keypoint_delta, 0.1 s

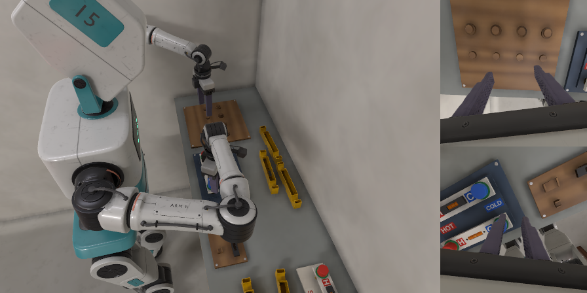R -25 897 656, 0 100 1, -38 0 -93, 31. L -79 883 1068, 0 100 0, 40 0 -92, 80. Base. Camera 991, -1 73 68, 100 2 0

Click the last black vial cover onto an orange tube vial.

R518501441512500489486499505 L500500500499500500499500500
